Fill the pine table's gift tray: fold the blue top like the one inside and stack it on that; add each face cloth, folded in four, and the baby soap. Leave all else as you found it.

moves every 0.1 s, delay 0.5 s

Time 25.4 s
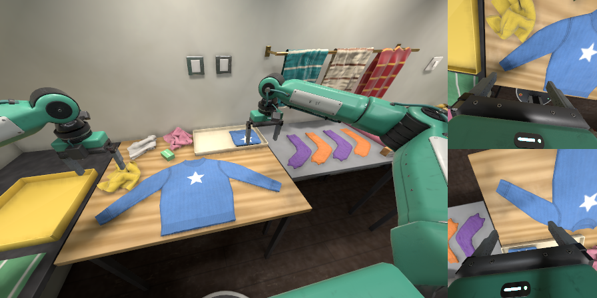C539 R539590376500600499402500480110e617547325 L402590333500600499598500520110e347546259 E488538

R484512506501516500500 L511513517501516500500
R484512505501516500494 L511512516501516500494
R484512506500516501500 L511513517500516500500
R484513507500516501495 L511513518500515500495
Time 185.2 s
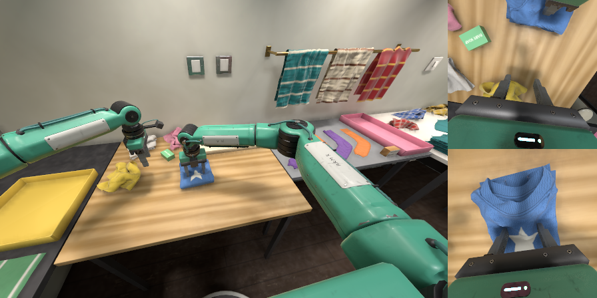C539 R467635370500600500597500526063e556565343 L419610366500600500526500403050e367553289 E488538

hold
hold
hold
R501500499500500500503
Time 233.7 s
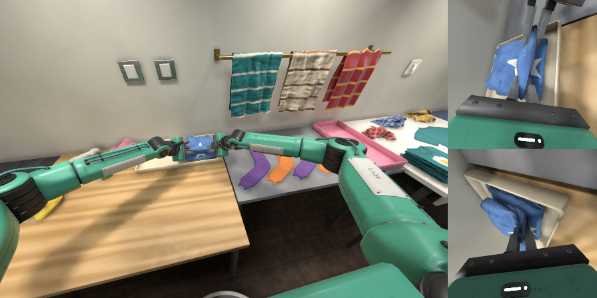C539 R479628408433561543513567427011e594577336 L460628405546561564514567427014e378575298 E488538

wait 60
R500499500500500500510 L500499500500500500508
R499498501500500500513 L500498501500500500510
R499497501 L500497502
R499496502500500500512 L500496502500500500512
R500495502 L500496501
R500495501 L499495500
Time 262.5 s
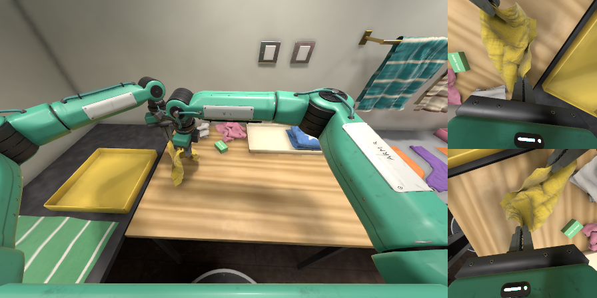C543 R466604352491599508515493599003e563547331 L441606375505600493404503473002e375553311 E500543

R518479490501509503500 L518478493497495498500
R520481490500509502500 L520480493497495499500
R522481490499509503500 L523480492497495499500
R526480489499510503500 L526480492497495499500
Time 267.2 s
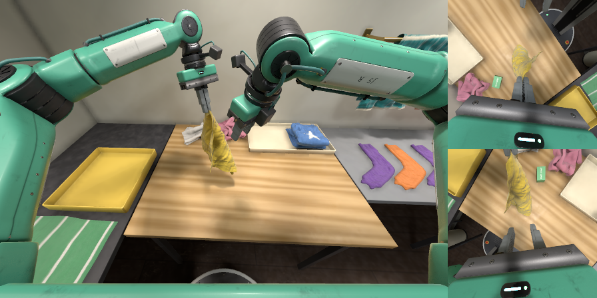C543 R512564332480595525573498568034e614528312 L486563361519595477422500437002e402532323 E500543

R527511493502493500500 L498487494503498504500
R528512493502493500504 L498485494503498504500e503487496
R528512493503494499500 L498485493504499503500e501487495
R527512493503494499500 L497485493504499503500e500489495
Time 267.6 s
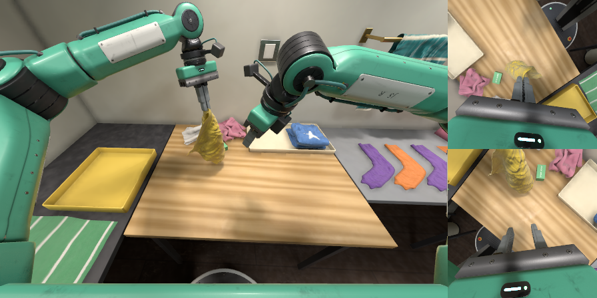C543 R519568330478594526567495574038e622533307 L486561360515597482424500435002e401529321 E500543

R526512493502493499500 L496485494503498503500e501490496
R526512493502493499504 L496485494503498503500
R524511494502493499500 L497487494503498503500
R521509494503493499500 L498487494503498503500
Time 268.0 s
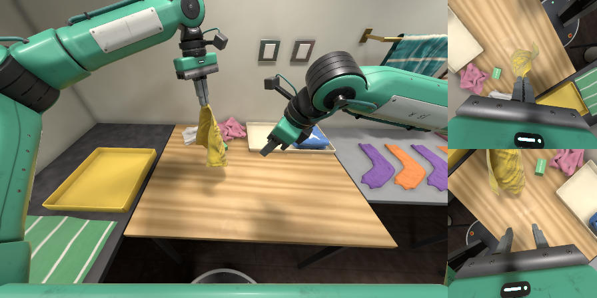C543 R532574328475593528557491581042e635540298 L485554358510599487426499433002e402524320 E500543

R518507495503493500500 L498489495503498503500
R515506495502493500504 L497491496504498503500
R511505496502493499500 L498493497504498503500
R507502498502495499500 L498495498503499503500
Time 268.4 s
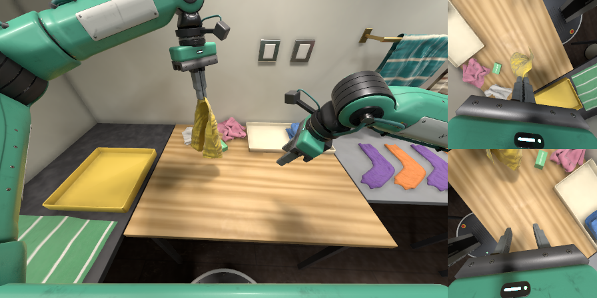C543 R544579325473592529549487586046e645547286 L484548356506600493428499431002e401519318 E500543

R503500499
L499499499500500500500
hold
hold
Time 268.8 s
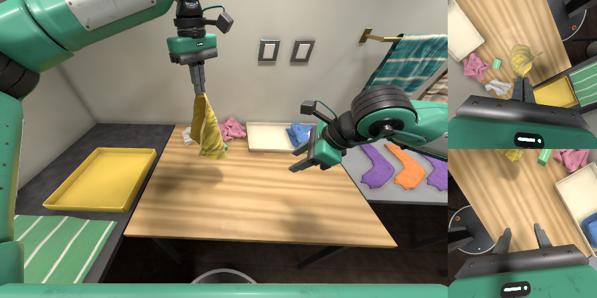C543 R552583323470591529539484591050e652551274 L483544354501600499430500429002e402515316 E500543

hold
L499499498
R497500499 L498499498
L497499499
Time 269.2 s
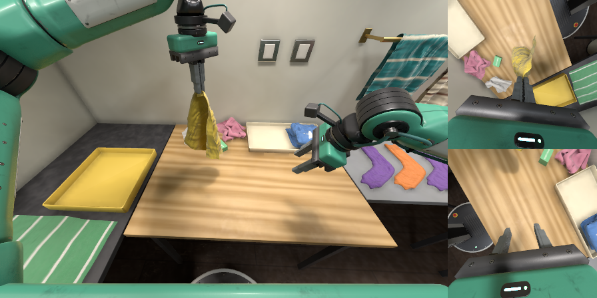C543 R554583323470591529536482592050e654552271 L483543354499600500430500428002e403514316 E500543

R498499499
hold
hold
hold
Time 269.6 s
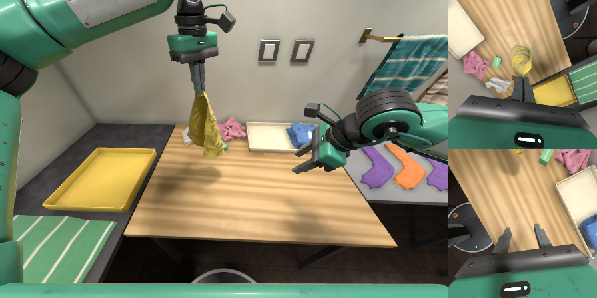C543 R553583323470591529536482592050e654552271 L483543354500600500430500428002e403514316 E500543

hold
hold
hold
hold
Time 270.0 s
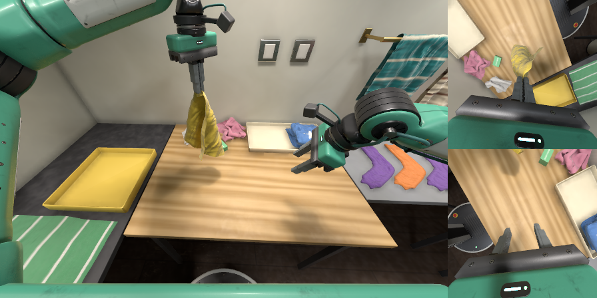C543 R553583323470591529536483592050e654552271 L483543354500600500430500428002e402514316 E500543

hold
hold
hold
hold
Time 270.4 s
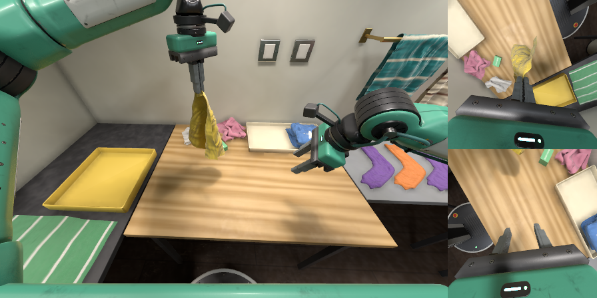C543 R553583323470591529536483592050e654552271 L483543354500600500430500428002e402514316 E500543

hold
hold
hold
hold
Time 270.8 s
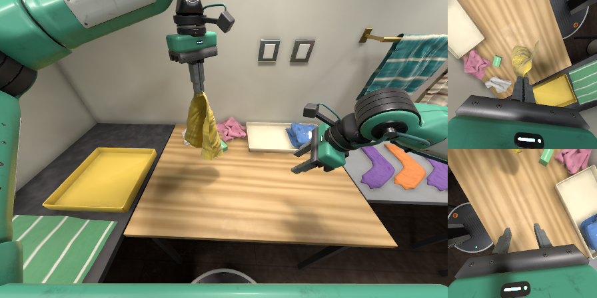C543 R553583323470591529536483592050e654552271 L483543354500600500430500428002e402514316 E500543

hold
hold
hold
hold
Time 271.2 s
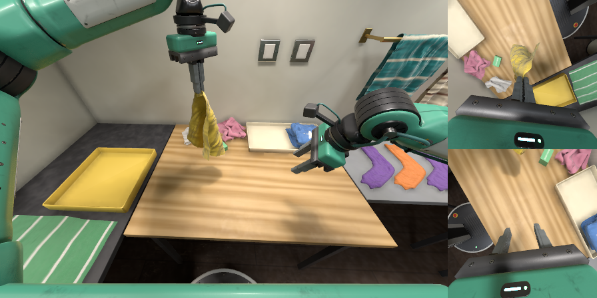C543 R553583323470591529536483592050e654552271 L483543354500600500430500428002e402514316 E500543

hold
hold
hold
hold
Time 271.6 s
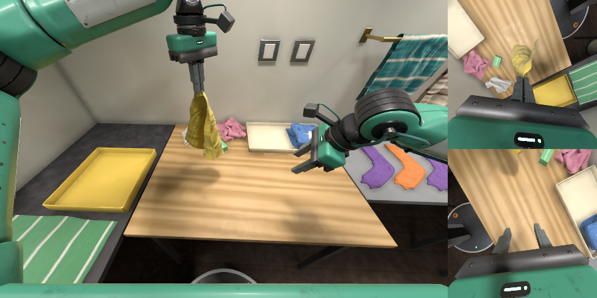C543 R553583323470591529536483592050e654552271 L483543354500600500430500428002e402514316 E500543

hold
hold
hold
hold
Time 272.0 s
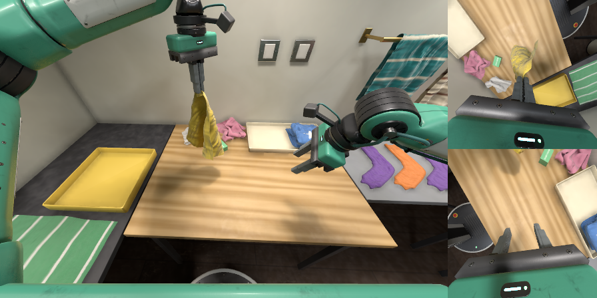C543 R553583323470591529536483592050e654552271 L483543354500600500430500428002e402514316 E500543

hold
hold
hold
hold
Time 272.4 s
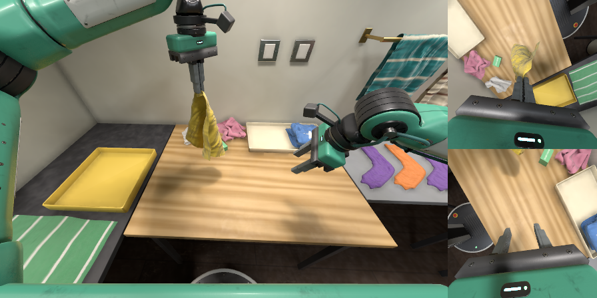C543 R553583323470591529536483592050e654552271 L483543354500600500430500428002e402514316 E500543

hold
hold
hold
hold
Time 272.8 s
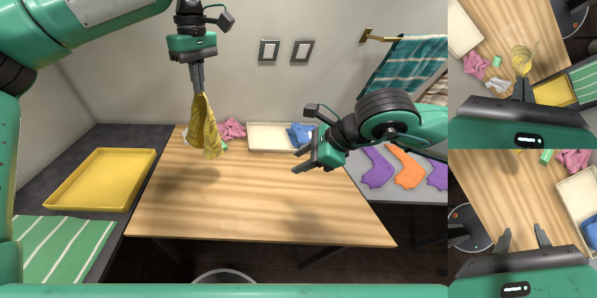C543 R553583323470591529536483592050e654552271 L483543354500600500430500428002e402514316 E500543

hold
hold
hold
hold
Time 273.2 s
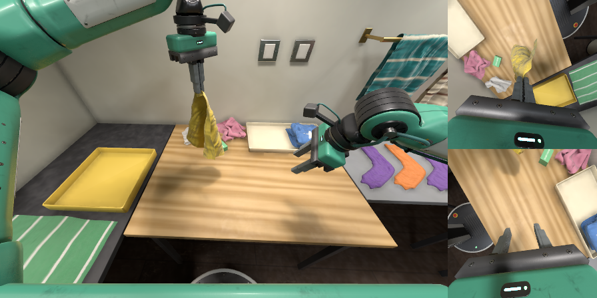C543 R553583323470591529536483592050e654552271 L483543354500600500430500428002e402514316 E500543

hold
hold
hold
hold
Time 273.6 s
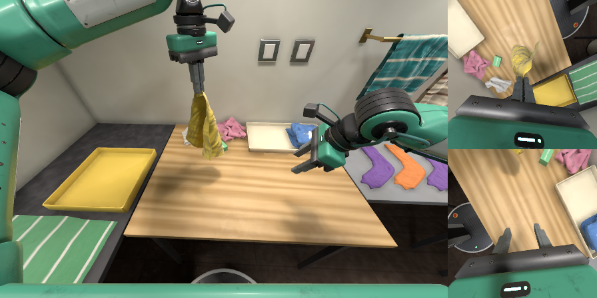C543 R553583323470591529536483592050e654552271 L483543354500600500430500428002e402514316 E500543

hold
hold
hold
hold
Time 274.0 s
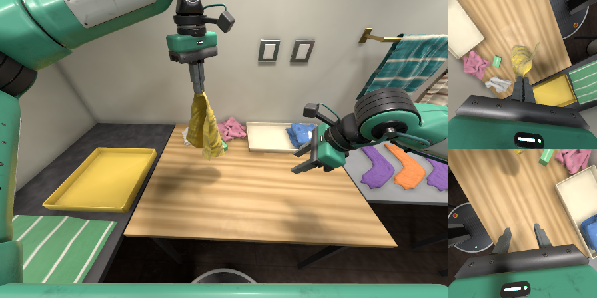C543 R553583323470591529536483592050e654552271 L483543354500600500430500428002e402514316 E500543

hold
hold
hold
hold
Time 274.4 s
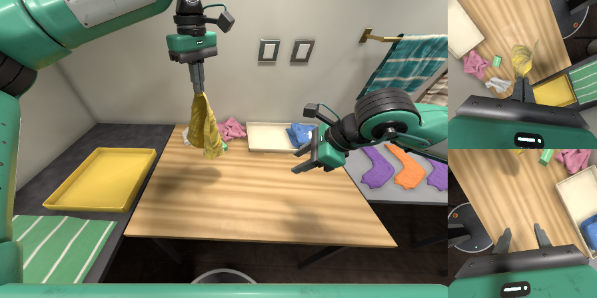C543 R553583323470591529536483592050e654552271 L483543354500600500430500428002e402514316 E500543

hold
hold
hold
hold
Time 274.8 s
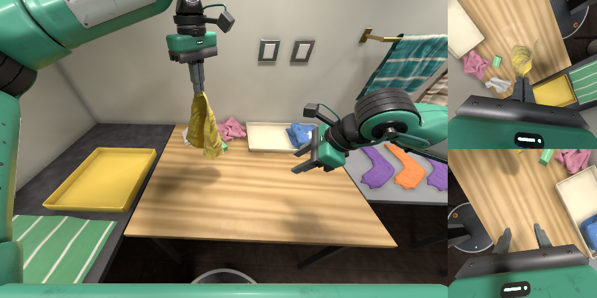C543 R553583323470591529536483592050e654552271 L483543354500600500430500428002e402514316 E500543

hold
hold
hold
hold
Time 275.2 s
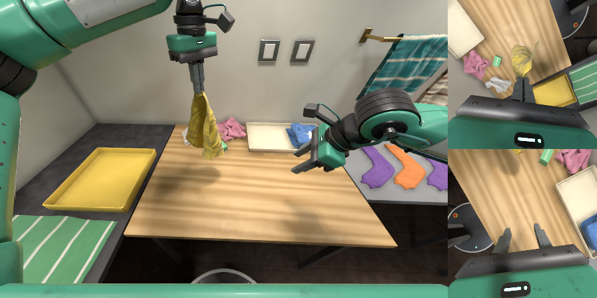C543 R553583323470591529536483592050e654552271 L483543354500600500430500428002e402514316 E500543

R497499502502498506500 L499499499500497500500
R495499505503496511500 L499499499500494500500
R494500507503495513500 L500499498500494500500
R492500509503495514500 L500499498500494500500
R490500511503496514500e504504488 L499499499500494500500
R489500513503496514500e503506493 L498499499500493500500
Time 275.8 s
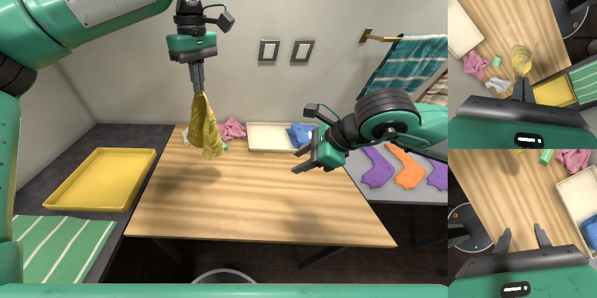C543 R553583323470591529536483592050e654552271 L483543354500600500430500428002e402514316 E500543

R488500513504495514500e501508496 L498499499500492499500e500496498
R488501513504496514500 L499499499500491499500
R488500512503496514500 L499499499501490500500
R487500511503496513500 L499500499500489500500
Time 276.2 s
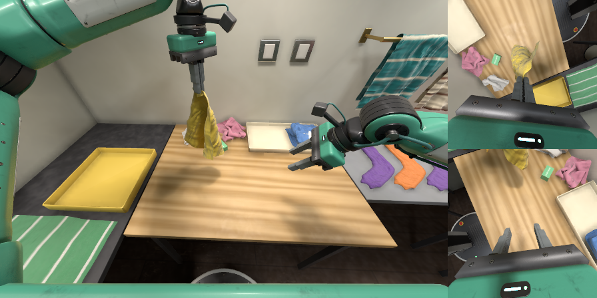C543 R550584327451582530533485593050e656556264 L483543354499600500437499423002e402514316 E500543

R487500510503496513500 L499499499500489500500
R486500507503496513500 L499499499500490500500
R486499505502496512500 L499499498500490500500
R485499504500496510500 L499499498500489500500
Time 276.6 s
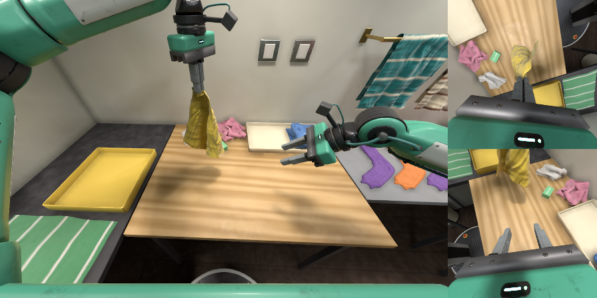C543 R546584333434568531530486594050e657559262 L483543354500600500446500416002e402512315 E500543

R483500503499496509500 L498499499500489500500
R481500503499496508500 L498499499500490500500
R480500503500496508500 L499499499500490500500e501496498
R480500502500496508500 L499500499500490500500
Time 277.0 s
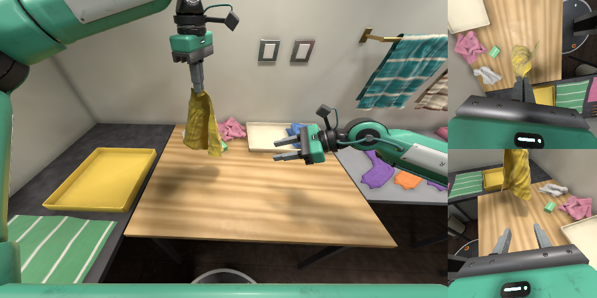C543 R541585338420552529526488596050e657563263 L483543354500600500461500408002e402511314 E500543

R480500502499496509500 L499499498500489499500
R479500502499496509500 L499499498500490499500
R480499501499496508500 L499499499500492500500
R482499501499496508500 L499499499500493500500
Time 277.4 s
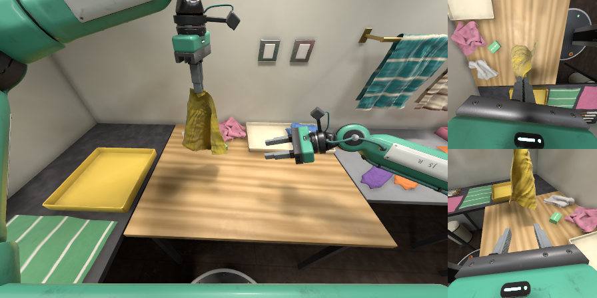C543 R534585340411540523522492597050e655567268 L483543354499600500476500403002e402511314 E500543

R484499500499496509500 L499499499500493500500
R485500500500496509500 L499499498500494500500
R488500500500496508500 L499499498500494500500
R492499500499496507500 L499499499501494500500
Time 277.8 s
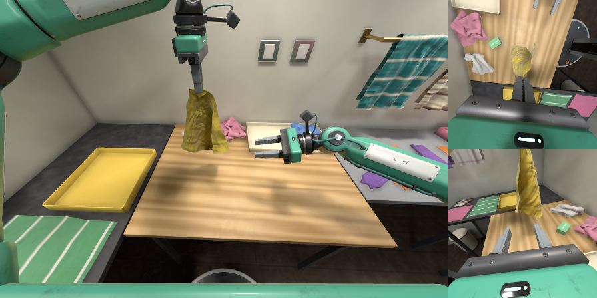C543 R525585341406528517516496599050e651574275 L483543354500600500491500400002e402509313 E500543

R496499500499498505500
R498499499e498503502 L499499499500499500500
Le502498499
hold
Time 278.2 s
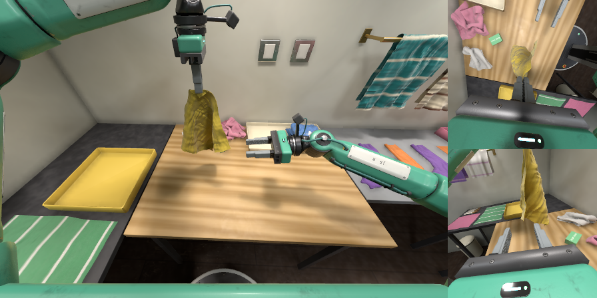C543 R518586342402516511511499599050e646584279 L483543354500600500501500400002e402509312 E500543

hold
hold
hold
hold
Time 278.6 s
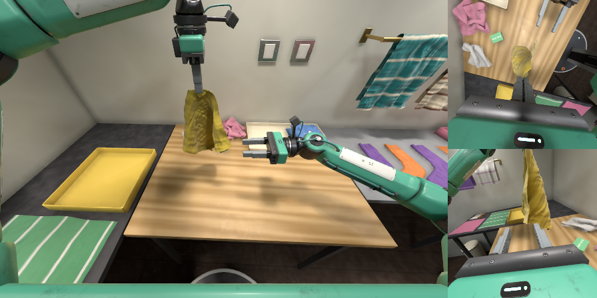C543 R516585342401508507507500600050e644589281 L483543354500600500507500400002e402508312 E500543

hold
hold
hold
hold
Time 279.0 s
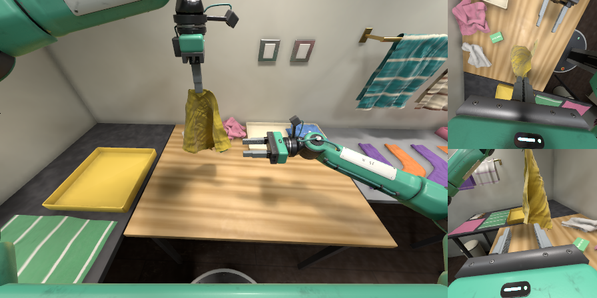C543 R516585342401508507507500600050e644588281 L483543354500600500507500400002e402507312 E500543

hold
hold
hold
hold
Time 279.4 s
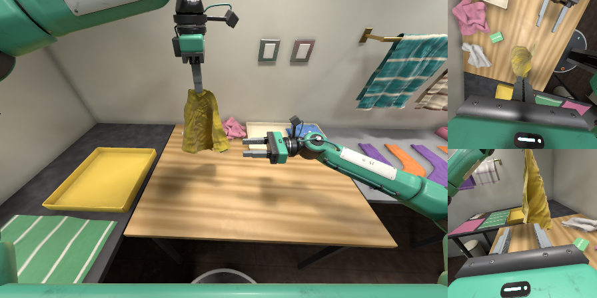C543 R516585342401508507507500600050e644588281 L483543354500600500507500400002e402507312 E500543

hold
hold
R499499499500500500497
R496500500500499500497
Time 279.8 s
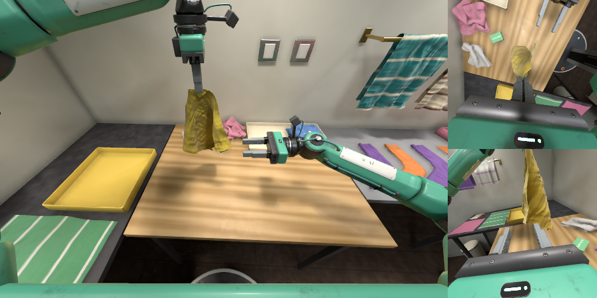C543 R516585342401508507507500600050e644588281 L483543354500600500507500400002e402507312 E500543

R492501501501498500500
R489501502
R488500502500499499500
R487500501500498499500
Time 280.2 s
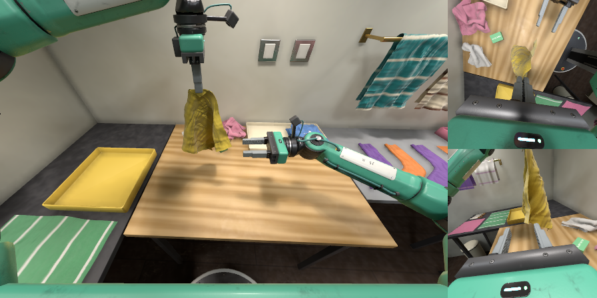C543 R516585342401508507507500600050e644588281 L483543354500600500507500400002e402507312 E500543

R486501501500498500497
R484501500
R483500499
R482499499
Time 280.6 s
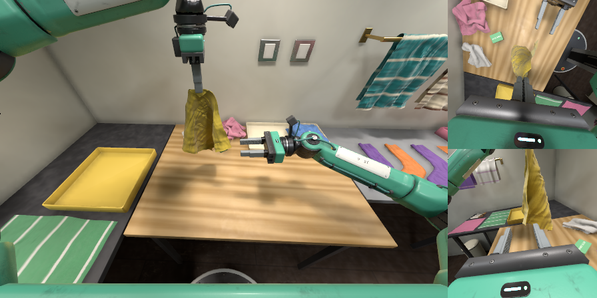C543 R514586343401508506506500600047e642589283 L483543354500600500507500400002e402507311 E500543

R482499499
R485499498
R490499499
R495500499
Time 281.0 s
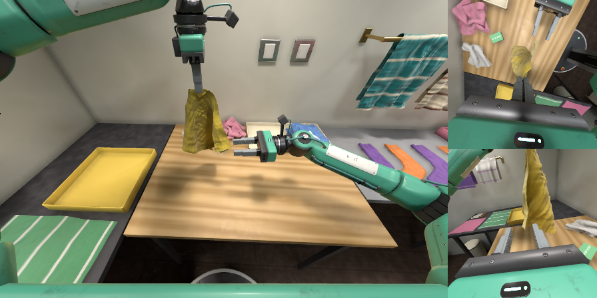C543 R508587344400509503503500600044e638590288 L483543354500600500507500400002e402507311 E500543

R498500499
hold
R500499499500500500486
hold
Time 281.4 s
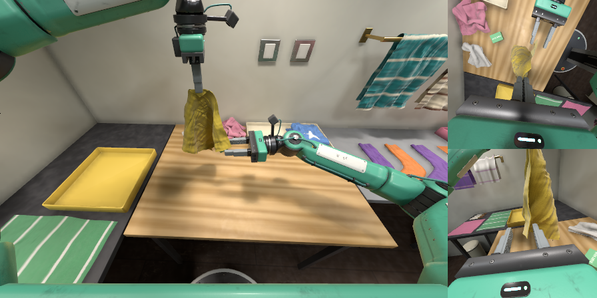C543 R501586344400509503503500600044e634591293 L483543354500600500507500400002e403507311 E500543

hold
hold
R499499499500500500485
hold
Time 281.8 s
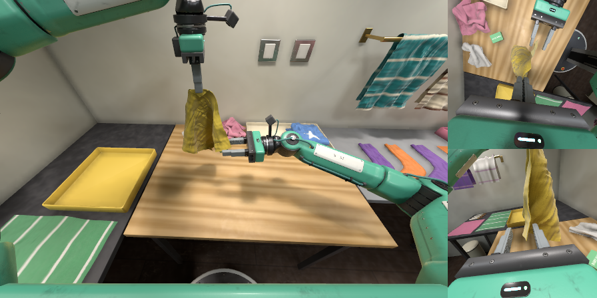C543 R499587344400509503503500600044e633591294 L483543354500600500507500400002e402507311 E500543

hold
hold
R500499498501500500485
hold
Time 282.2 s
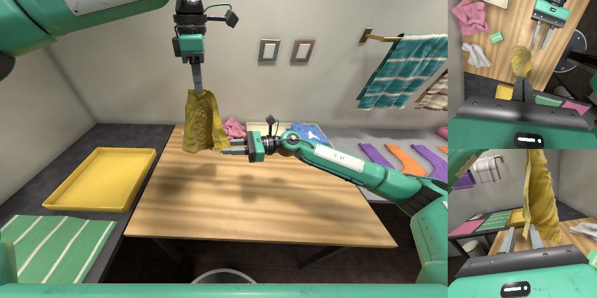C543 R499587344400509503503500600030e634591294 L483543354500600500507500400002e402507311 E500543

hold
hold
hold
hold
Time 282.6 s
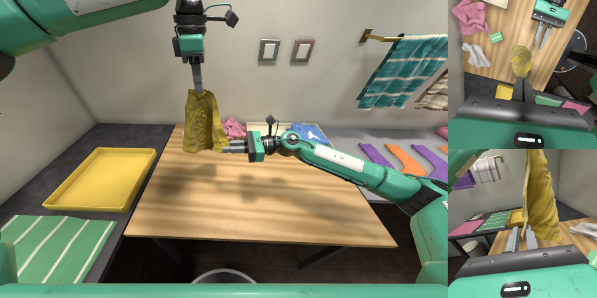C543 R499587344400509503503500600015e633591294 L483543354500600500507500400002e402507311 E500543

hold
R499499499
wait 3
R502498501500500495500 L499500499500500498500
R506497502500499491500 L498501499500501497500
R508495503500499489500 L496503499500502496500
R510494503500499489500e504468506 L496503500501501496500
R512493504500499489500 L496504501501501496500
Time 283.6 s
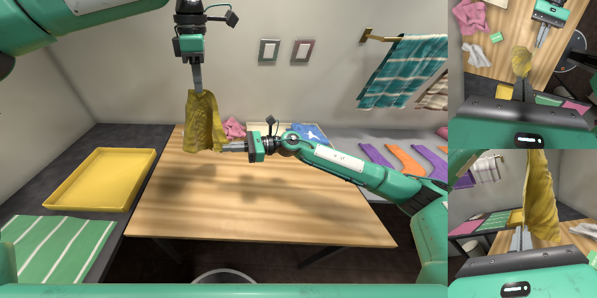C543 R499587344400508503503499600002e633591294 L483543354500600500507500400002e402507311 E500543

R514493505500499489500 L497504501500501496500
R514492506500498489500 L497504501500501496500
R514492506500498489500 L497505501500502497500
R513492506500499489500 L497506501500502497500
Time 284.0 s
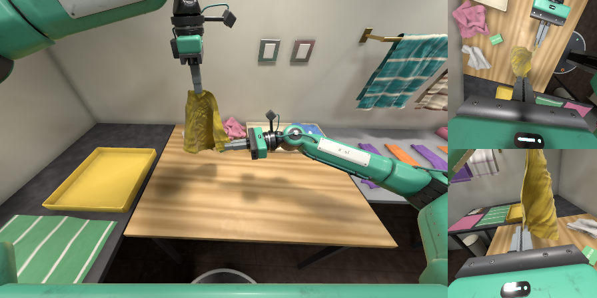C543 R501586345402519502502499600002e635582296 L482544354503600500505500400002e400509311 E500543

R513492506500499489500 L498505502500501496500
R512492507500499489500 L499505502501500495500
R512492508500500489500 L499506502501500495500
R512491509501500489500 L500507503500500494500
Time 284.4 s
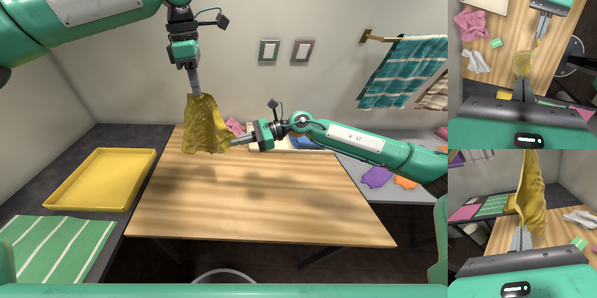C543 R507583347406535500500499600002e637571297 L481546355509600500504500400002e396512311 E500543

R513490510501500489500 L501507504500500494500
R513490510500500489500 L501508505500500494500
R512490510500500489500 L501509505500500495500
R511491511501500489500 L501509506500500495500
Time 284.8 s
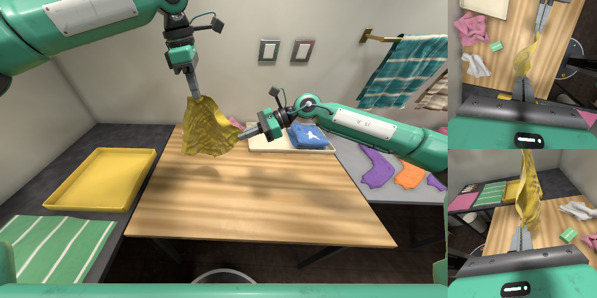C543 R513580351413550499498500600002e637562298 L480549357515599501502500400002e393515312 E500543

R511492511501500489500 L501509506501500494500
R509494510500500489500 L501509505501500494500
R508496509500500489500e489483508 L501510504500500495500e496509501
R506498507501500490500 L502510504500500496500
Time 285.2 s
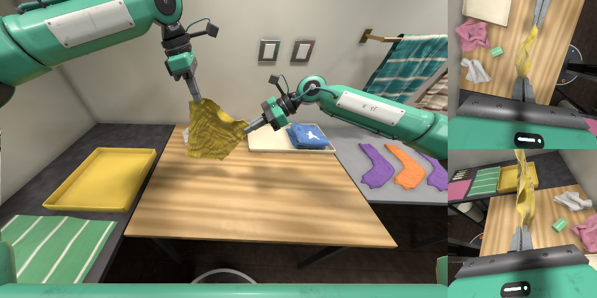C543 R519576355423563499498500600002e636554299 L481553359523597500502500400002e390520312 E500543

R506498507501500492500 L502510505500500496500
R505499507500500493500 L502511505500500497500
R505499508500500493500 L501512506500499497500
R505500507500500493500 L501513506501499497500
